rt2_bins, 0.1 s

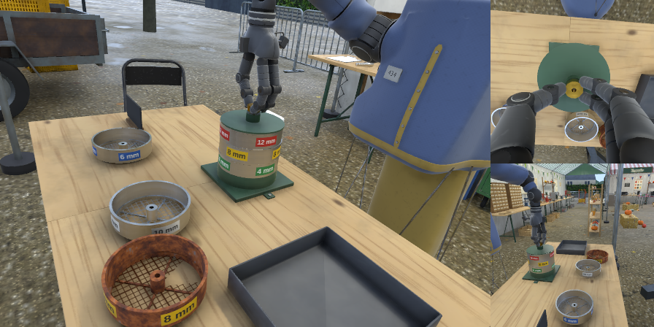R 655 -41 215, -2 0 -100, -11 99 1, 21, tips 0 -22 176, 15 21 178, -15 23 178. Camera 1049 622 445, -45 -76 -46, -88 46 9

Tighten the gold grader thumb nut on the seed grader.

0 128 128 128 128 129 103 244 128 128 128 128 128 128 128 128 128
